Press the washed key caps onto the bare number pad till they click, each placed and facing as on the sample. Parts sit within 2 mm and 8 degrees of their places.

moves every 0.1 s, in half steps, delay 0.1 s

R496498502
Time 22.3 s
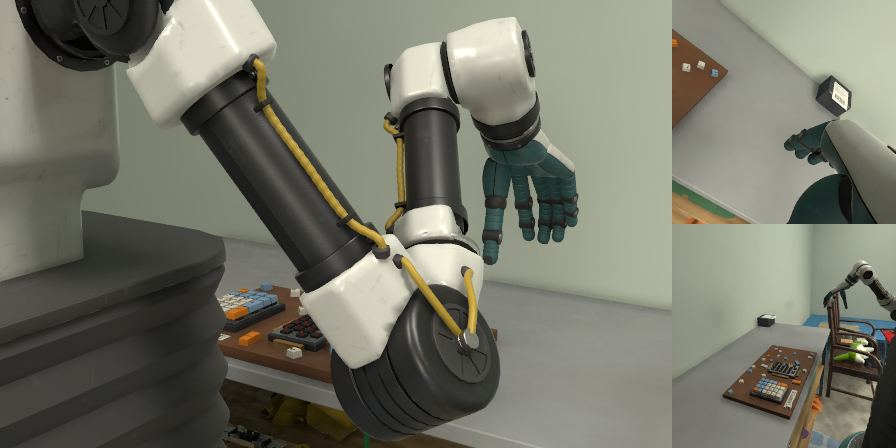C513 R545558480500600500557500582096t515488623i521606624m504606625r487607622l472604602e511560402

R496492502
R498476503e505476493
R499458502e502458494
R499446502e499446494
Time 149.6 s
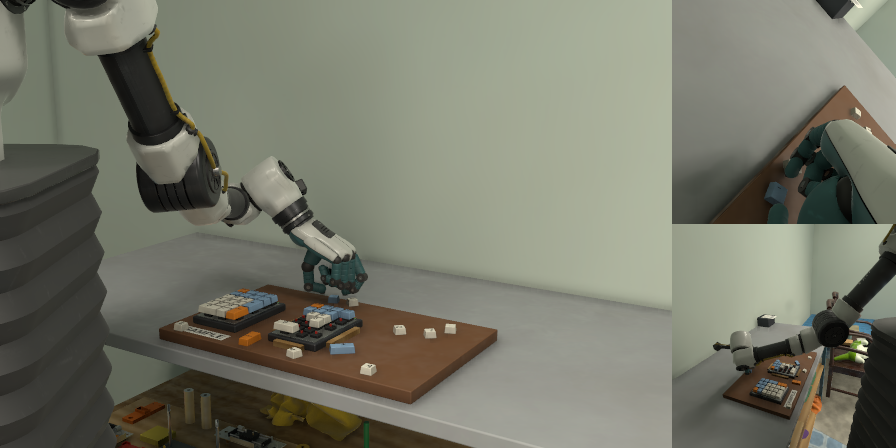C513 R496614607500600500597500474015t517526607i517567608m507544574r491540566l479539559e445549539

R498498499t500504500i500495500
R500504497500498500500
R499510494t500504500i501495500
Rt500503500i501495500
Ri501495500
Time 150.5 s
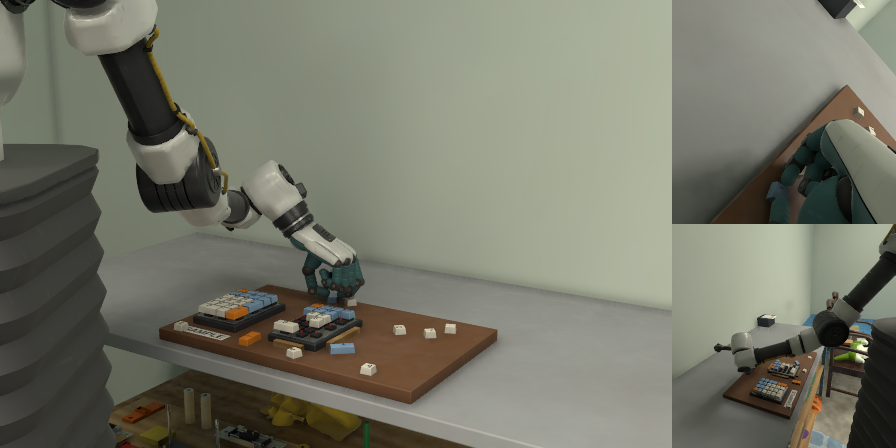C513 R496615607500600500597500475004t517532607i518558608m507544574r491540566l479539559e445549539

Rm499500499r499500499l500500499
hold
hold
hold
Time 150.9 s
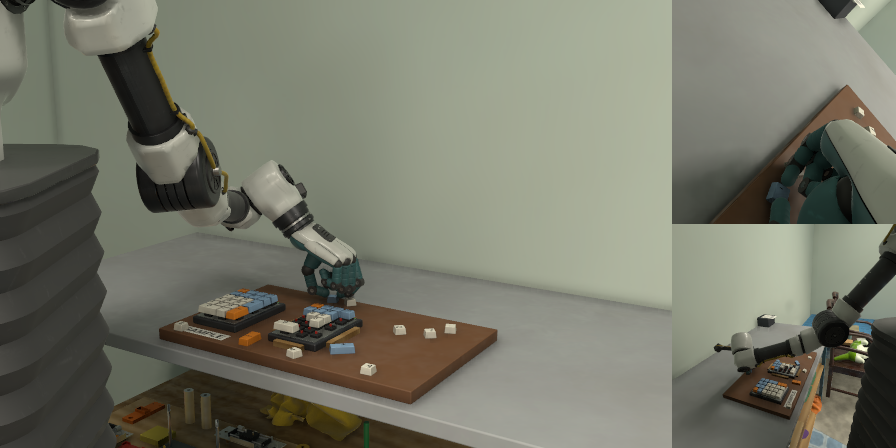C513 R496615607500600500597500475004t517531607i518558607m506544573r490540565l479539559e445549539

R499488492500494500500
R499476484500486500500
R504472466500470500500
R505474447500452500500
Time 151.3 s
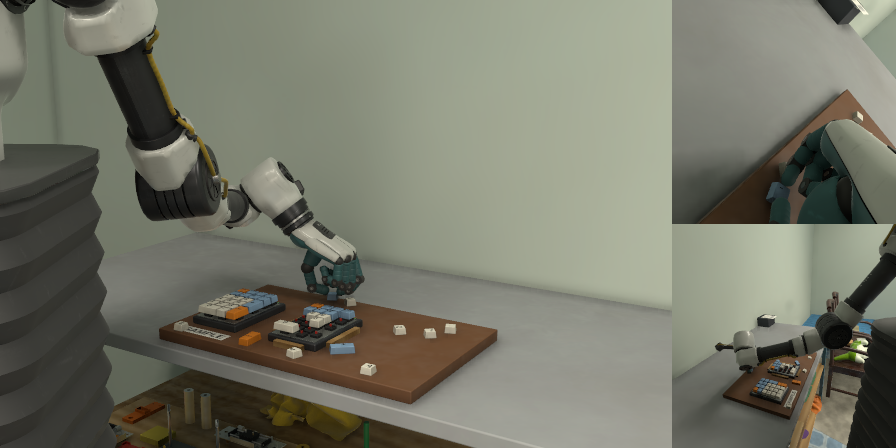C513 R497612604500600500599500485004t517531607i518558608m506544573r490540565l479539559e446553532

R506476431500438500500
R507474424500432500500
R507472424502430501500
R505474426502428501500
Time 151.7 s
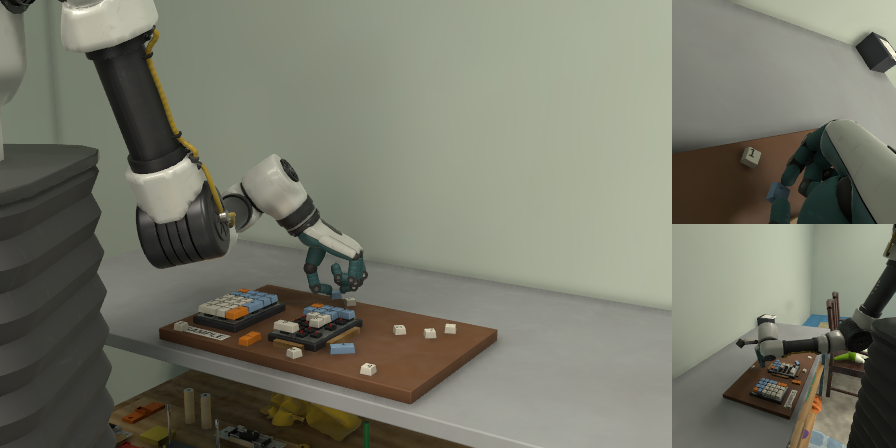C513 R498608590500600500596500529004t517531606i518558608m506544573r490540565l479539559e453560505

R506480429500428500500
R506488429500428500500m500500499r500501499l500500499
R505496433500434500500
R502502441502442501500
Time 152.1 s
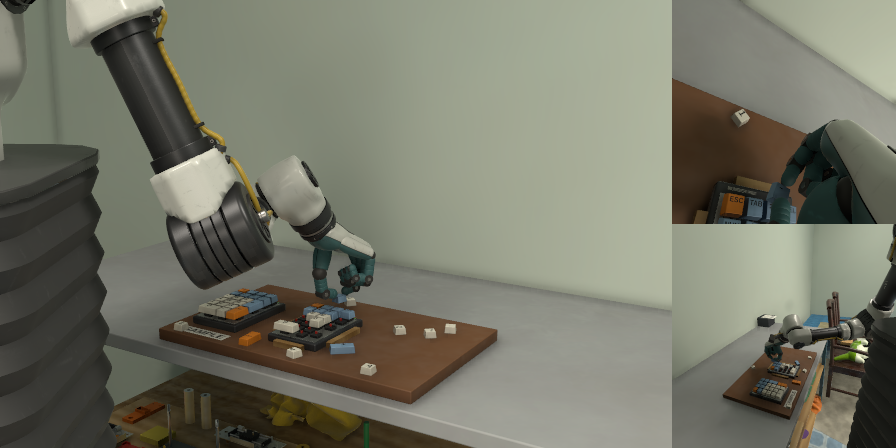C513 R500606575501600499571500570004t517531606i518558608m506544572r490541564l478539558e470553478

R501504460502460501500i500499500
R499506477502476501500
hold
hold
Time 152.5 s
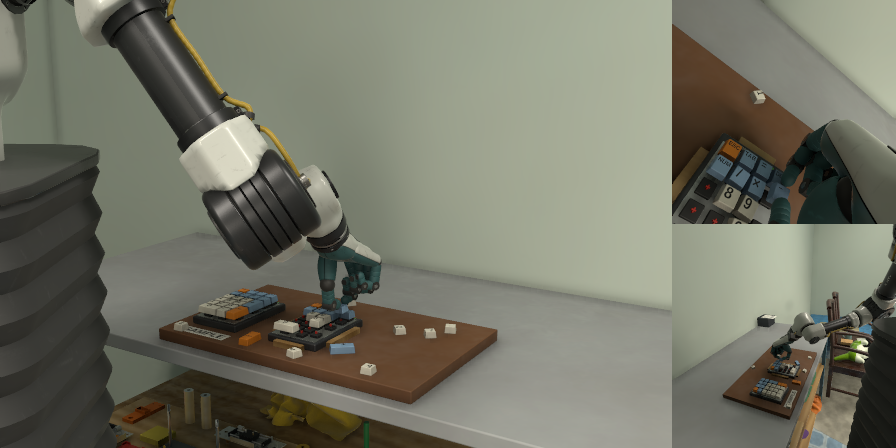C513 R500607569500600501555499583004t517531606i518558608m506544572r490541564l478539558e478545469

R499498502499500502500
hold
hold
hold
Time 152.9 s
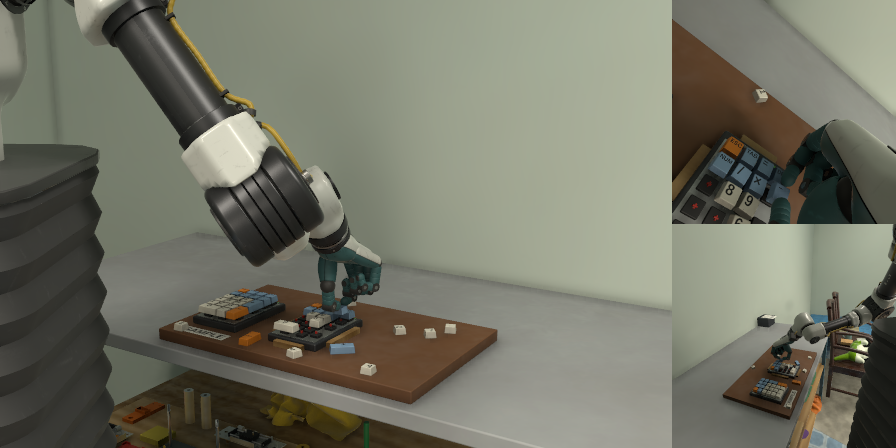C513 R500607569499600500555500583004t517531606i518558608m506544572r490541564l478539558e479545470

R500498503
R501500506501502498500
R499502504
R499506502500502500500
R497508500
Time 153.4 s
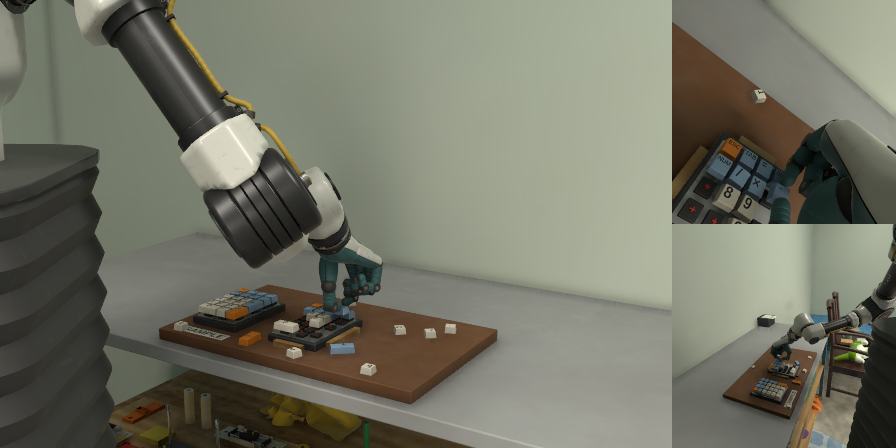C513 R500608570500600501556500583004t517531606i518558608m506544572r490541564l478539558e478546470

R497508500
R499506502
R499504502
hold
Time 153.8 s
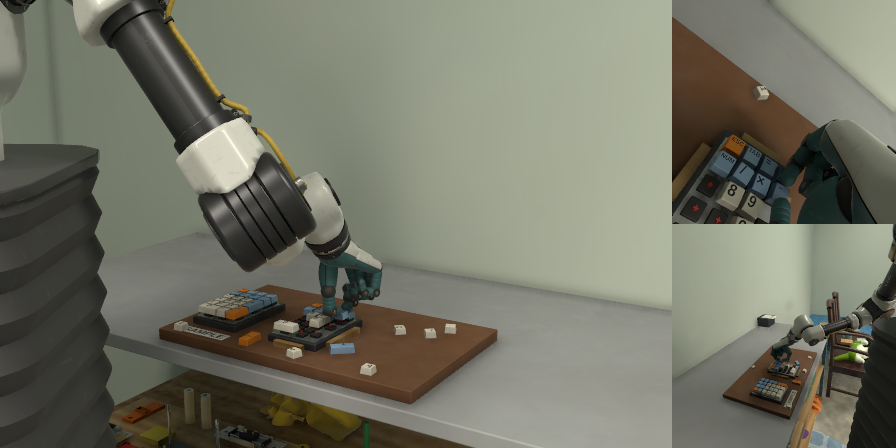C513 R500610570500600500556500583004t517531606i518558608m506544572r490541564l478539558e476547471

Rt500501500
Ri500499500
hold
hold
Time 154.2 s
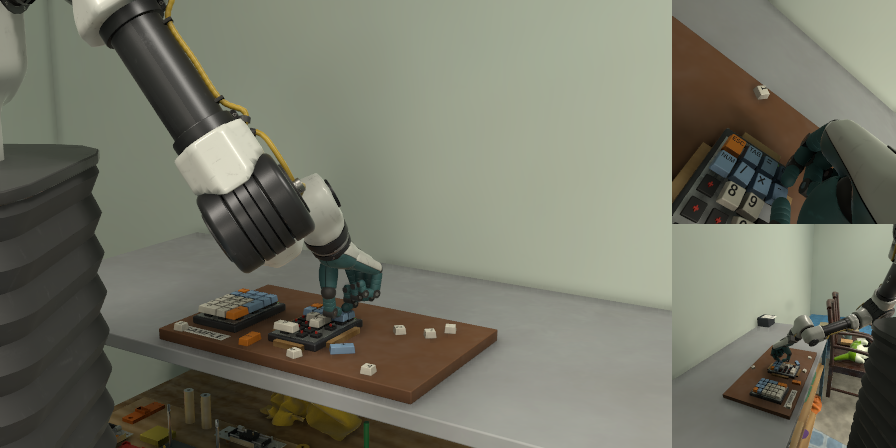C513 R500610570500600500556500583004t517532607i518557608m506544572r490541564l478539558e476547471

Rt500500499i500500499
Rt500498500i499504500m500500501r500500501l501500501
Rt500495500i499509500m500500502r500500502l501500502
Rt500495501i499510501
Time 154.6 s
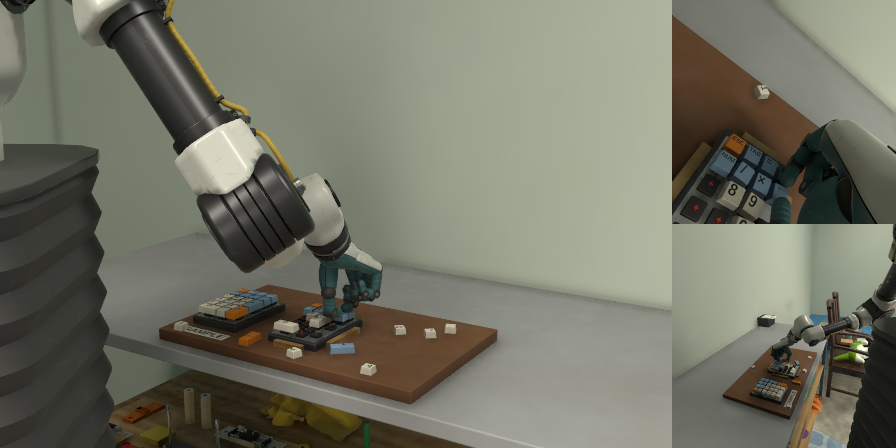C513 R500610570500600500556500583005t517531606i518559607m506543572r490541564l479539558e476547471

Rt500496500i499508501l500500501
Ri499505500m500500501
Ri499504500
hold
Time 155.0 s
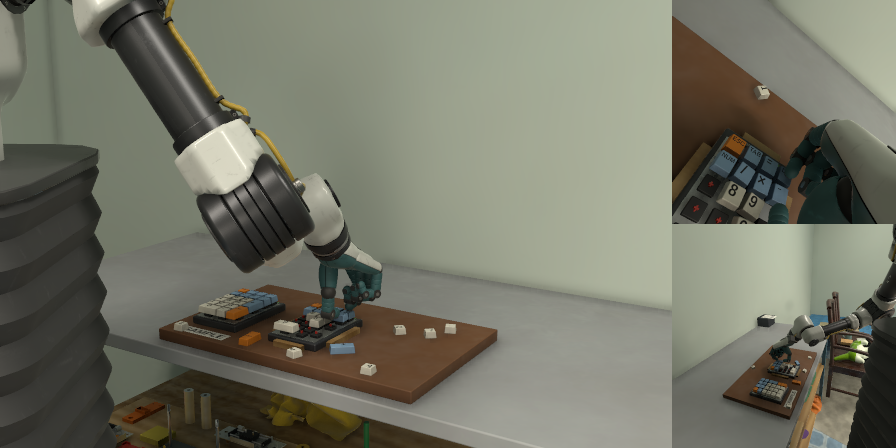C513 R500610570500600501556500583015t517526607i517568607m506543574r490541566l479539560e476547471

hold
R499494502
R499492502i500500501
R499490502i500499501
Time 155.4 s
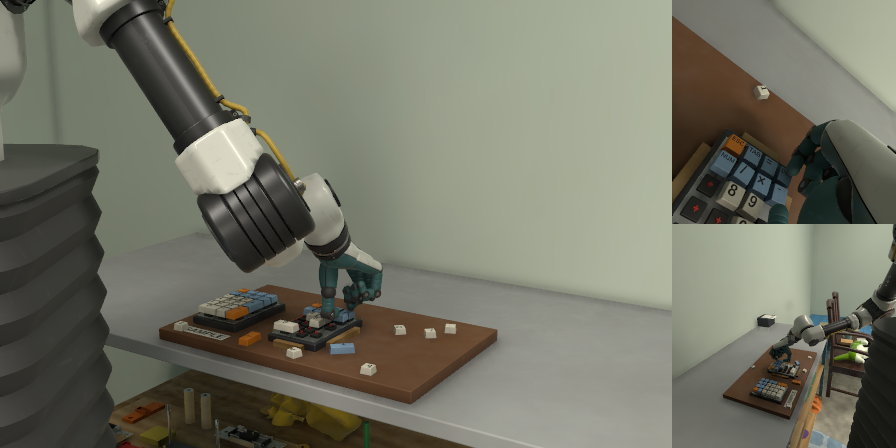C513 R500609570500600500556500583016t517526607i517570608m506543574r490541566l479539560e477547470

R497490500i500498500
hold
hold
Ri500499500
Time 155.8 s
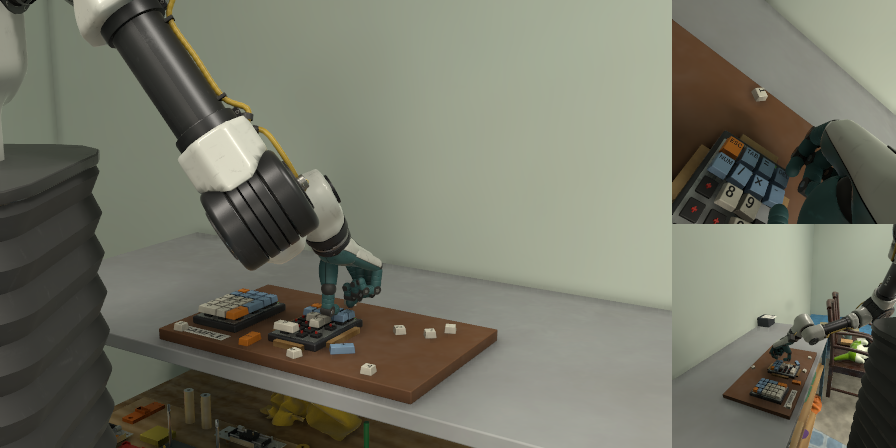C513 R500609570500600500556500583015t517526607i517568608m506543574r490541566l479539560e477546470

R499498502
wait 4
R498498503
hold
hold
hold
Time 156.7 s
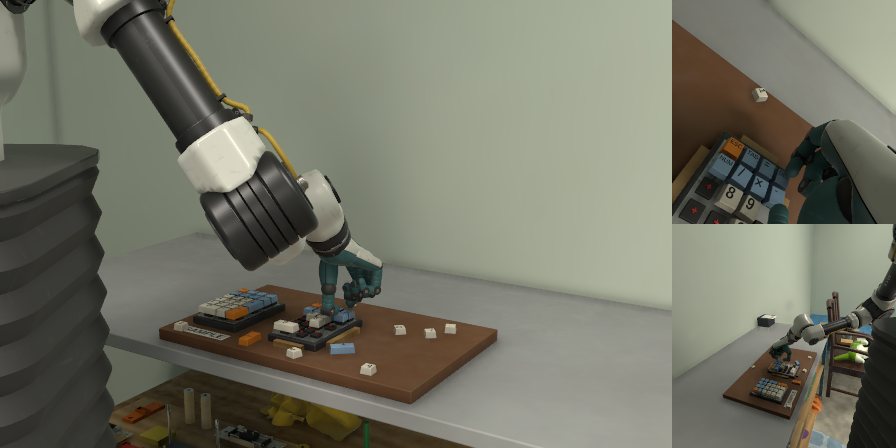C513 R500609570500600500556500583015t517526607i517568608m506543574r490541566l479539560e477546470

R505498511503500495500
R511498520507500493500
R509500518509500494500
R504502512
R501508506
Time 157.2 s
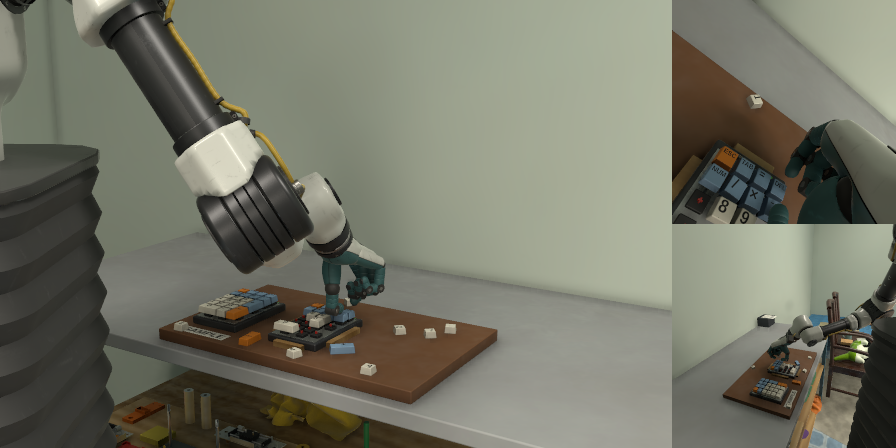C513 R502609573503600505556494583015t517526607i517568608m506543574r490541566l479539560e475548472

R498514503
R497516500
R499518502
R502518501t501500502
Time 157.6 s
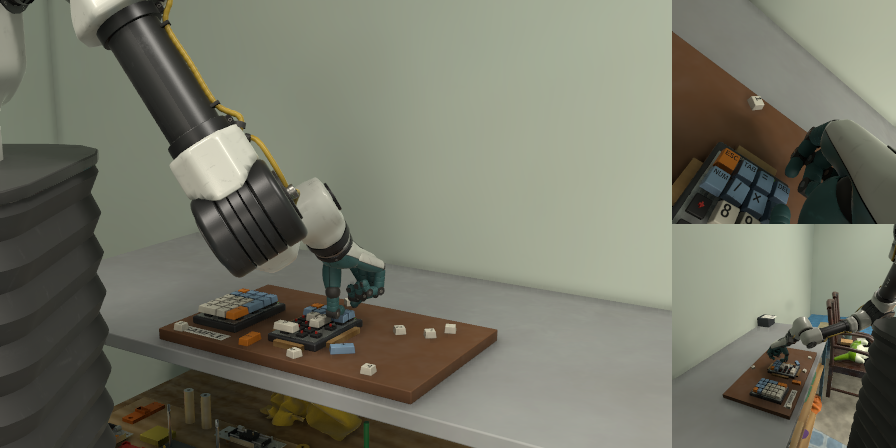C513 R502610573503600505556494583014t516526605i517568608m506543574r490541566l479539560e474549473

R502516501t501500502
Rt502500503
Rt502499504
hold
R502508501
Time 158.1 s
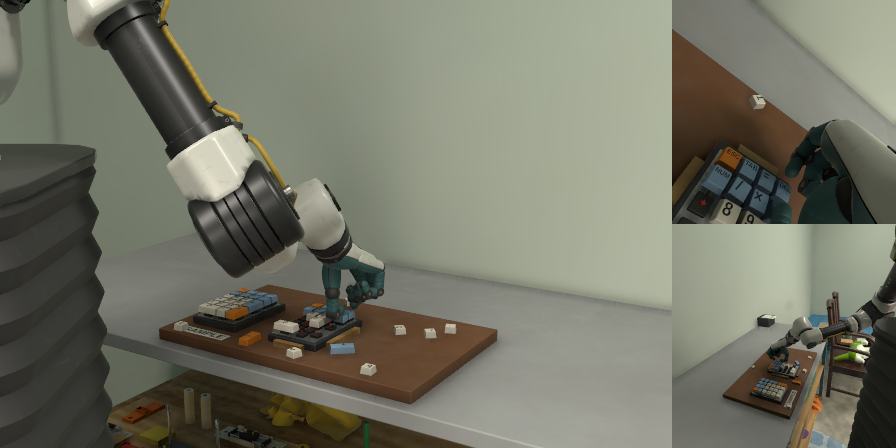C513 R502610573503600505556494583014t516527604i517568608m506543574r490541566l479539560e474549473

R502496501
R504484501501504498500t503499504
R508478499501508498500
R519476494500520500500t500500501
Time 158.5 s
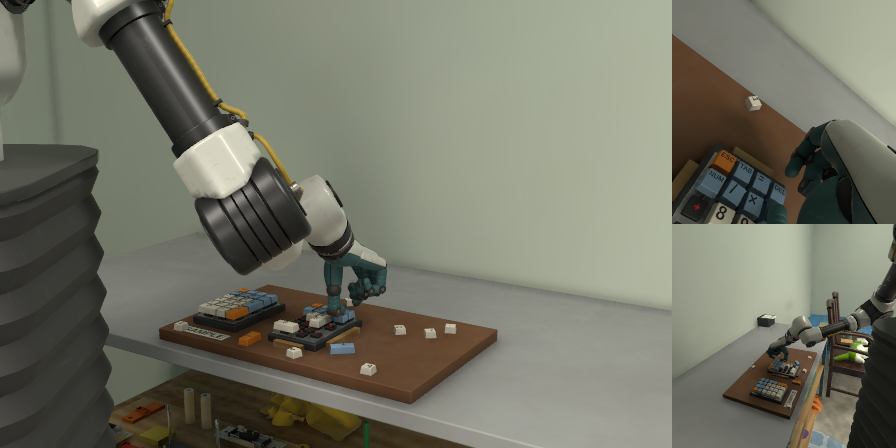C513 R503608574503600505558494581015t519526609i517568608m506543574r490541566l479539560e476548472

R539482486497536500500t499500499
R559490482497550500500t498501498
R570494480496560502500
R574500481498564503500
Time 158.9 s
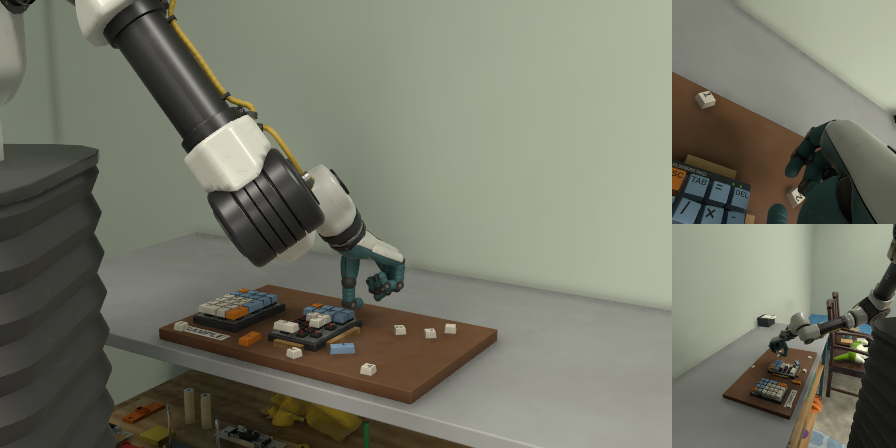C513 R514606570503600502580496560014t517526607i517568608m506543574r490541566l479539560e479546475

R577506480498566503500
R573518480498562503500
R567526481498558503500
R550530484499546502500
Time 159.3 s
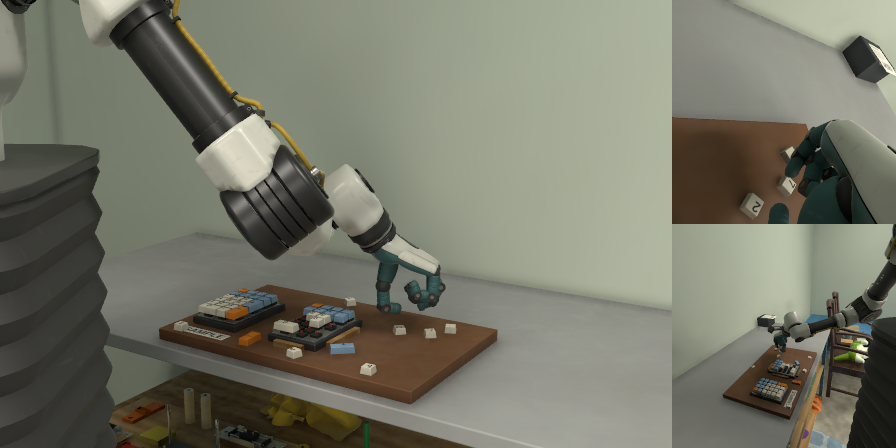C513 R529610566500600501598499521014t517527607i517568608m506543574r490541566l479539560e481547483

R531526490499528502500
R513516495500514500500
hold
R498500499
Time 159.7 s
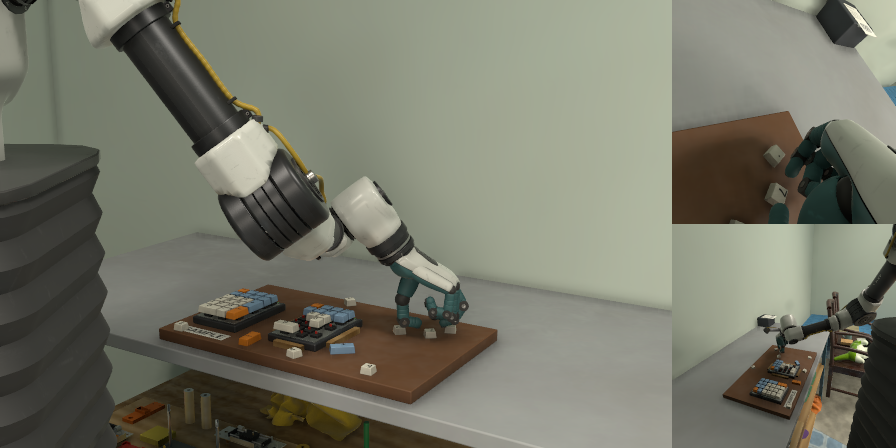C513 R533614564500600501600500508014t517527607i517568608m506543574r490541566l479539560e479548487

R497498500498500499500
hold
hold
R500504500t501504500i501495500
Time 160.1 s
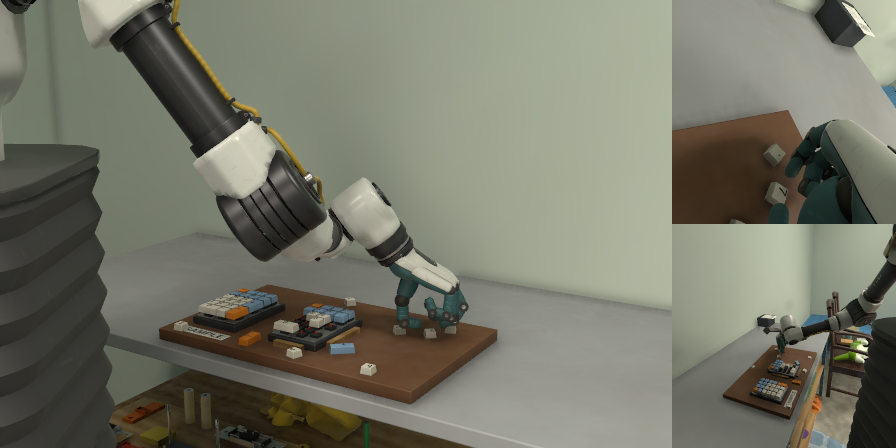C513 R533614564500600500600500508014t517527607i517568608m506543574r490541566l479539560e479549488

R501508498500502500500
R500508497i501495500
Rt500502500i500495500
Ri500495500
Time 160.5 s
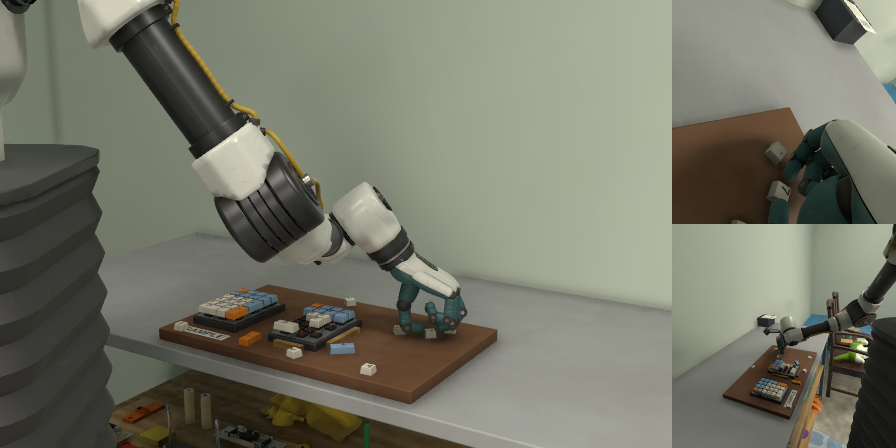C513 R533616564500600500600500507007t518531607i518562608m506543574r490541566l479539560e478549488

Rt500502500i501495500
R499496502t500503500i501494500
Rt500504500i500497500
Rt500500499i500499499m500500499l500500499
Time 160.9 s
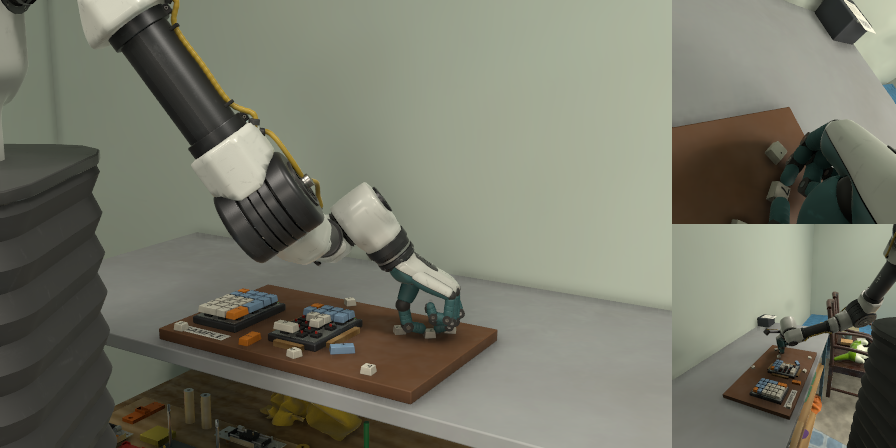C513 R533616564500600500600500507004t517532608i518558609m506543574r490541566l479539560e478549488

Rr500500499
Rm500500498
Rr500500498l501500499
hold
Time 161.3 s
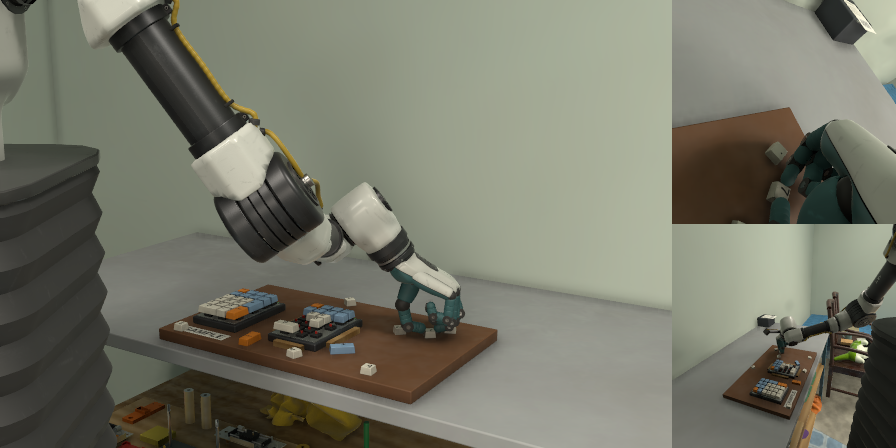C513 R533616564500600500600500507004t518531607i519558608m506543572r490541564l479539558e478549488

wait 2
R494484501500494500500
R489474502500484500500
R475472504500464500500
R461480507500446500500
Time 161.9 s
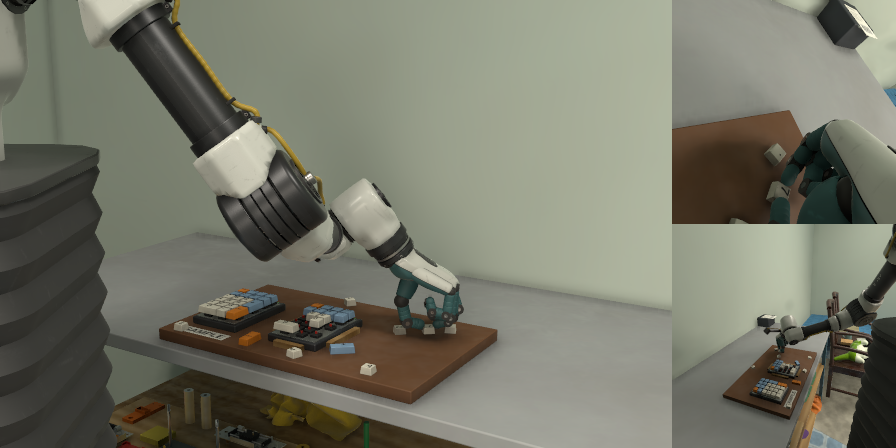C513 R532613564500600500599500514004t518531607i519558608m506543572r490541564l479539558e480547484

R452480510500430500500
R446478511500422500500
R445474513500420500500
R445474513502420501500
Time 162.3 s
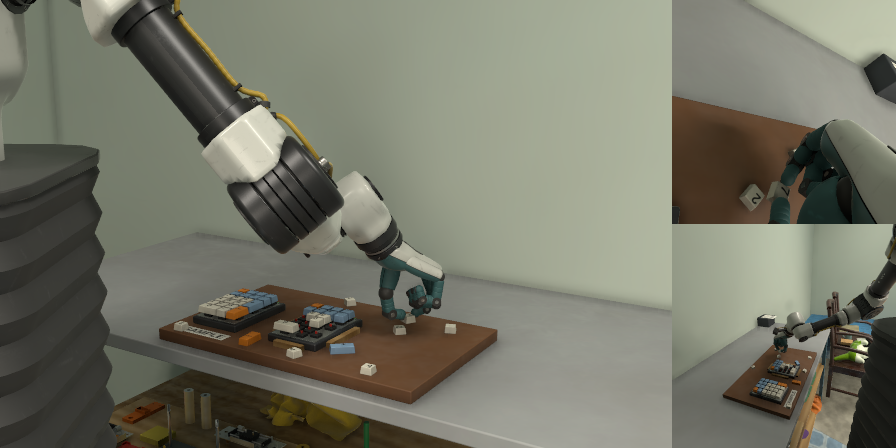C513 R523609566501600500582500558004t518531607i519558608m506543572r490541564l479539558e486540474

R445478513502420501500
R444484514500418503500
R444492514499420502500i500498499
R445494516500420500500t500501500
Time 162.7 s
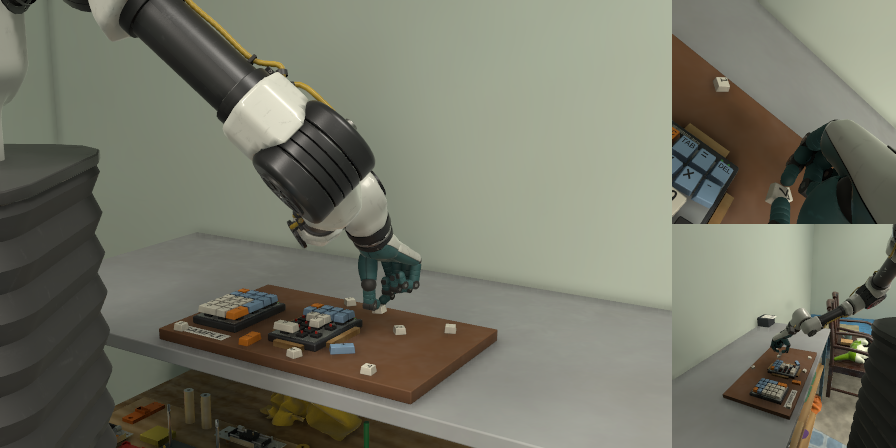C513 R512606568500600500539500592004t518532606i519558608m506543572r490541564l479539558e493531470

R446496514500422500500
R448496512502424501500t500505500i501496500m500500502r500500502l500500502
R448498512500426503500t500505500
R449498513499428502500t500505500i500496500
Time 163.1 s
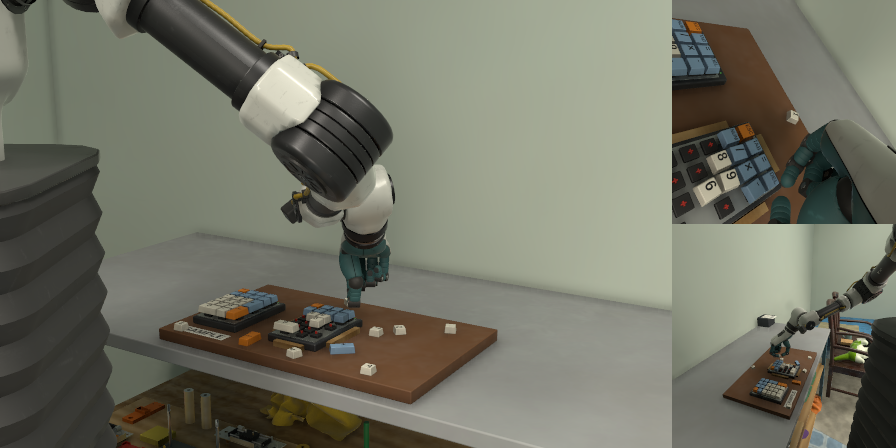C513 R502606571501600500487500599000t518534607i519555608m506543573r490540565l479539559e497528474

R446496514500426500500t500503500i500497500
R444496514500422500500t500503500
R459496510499444502500t500503500i500498500
Rt500504500
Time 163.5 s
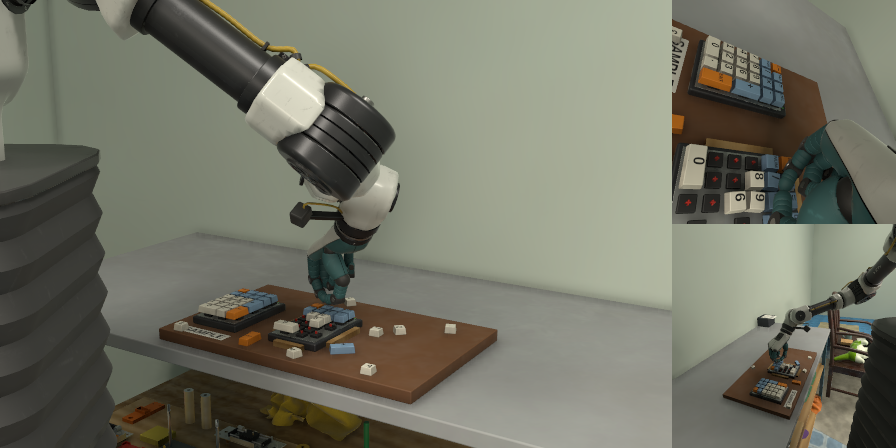C513 R492606573501600500441501581000t518538607i519552608m506543574r490541566l479539560e495532481

R494496501499494502500t500500499
Rt500501499m500500499r500500499l500500499
Ri500498499l500500498
R498498499500502500500
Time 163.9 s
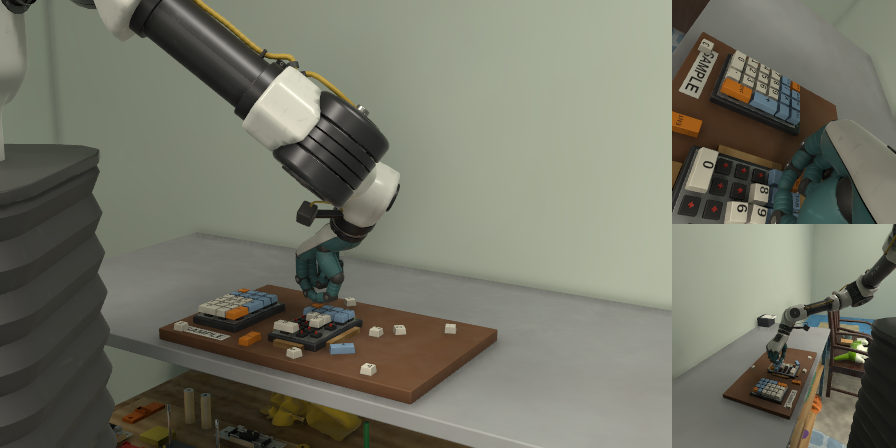C513 R491606573500600500437500577000t518539607i519552608m506543573r490541566l478539559e495532482

R503498500500506500500t500497500i500503500l501500500
R508500499500516500500t500492501i499511500m500500501r500500501
R524498497500536500500t500489501i498515500
R537498492500556500500t500489502l500500501
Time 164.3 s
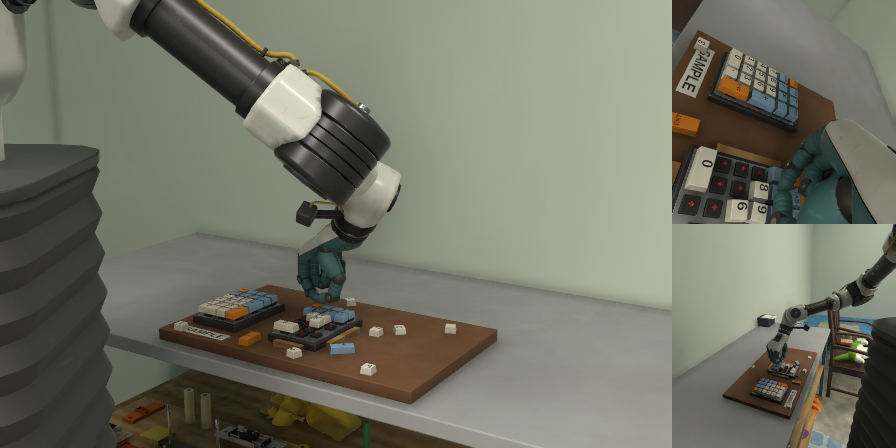C513 R492606573500600500443500582001t517535607i519558608m506543573r490541565l479539559e496531480

R546498490500568500500t500493501i499507500
R547498489500572500500t500497499
R548498490500576500500
R548496490501576498500
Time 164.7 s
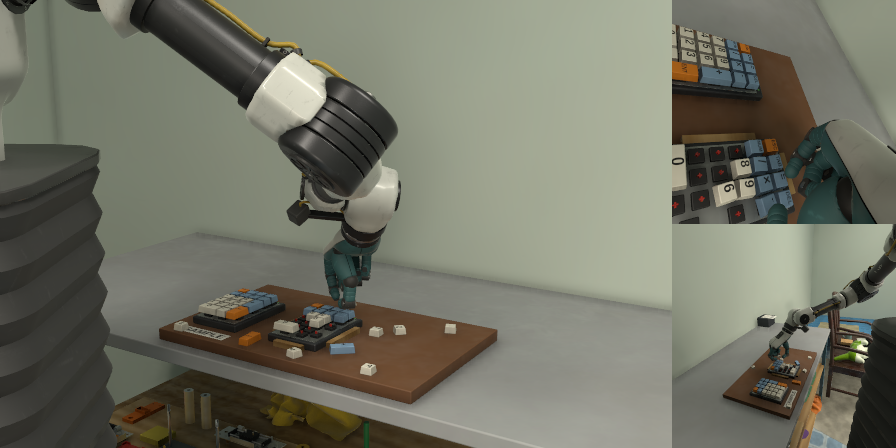C513 R502606571499600499485501599014t517526607i517568608m506543574r490541566l479539560e497528473

R548498490501578498500
R551498489501578498500
R552500488498580499500
R554498489500580497500
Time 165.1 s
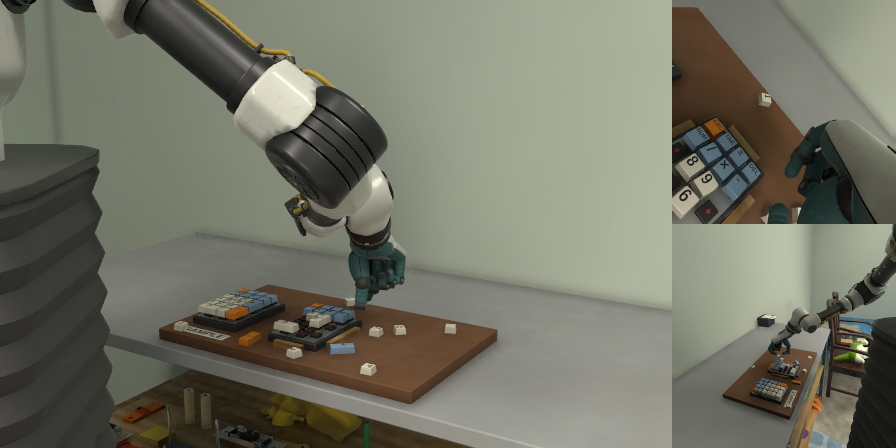C513 R512606569499600500537500593014t518526607i517568608m506543574r490541566l479539560e493532471

R551498489500582497500
R551498489500580497500
R551498489498580499500
R551500489498580499500
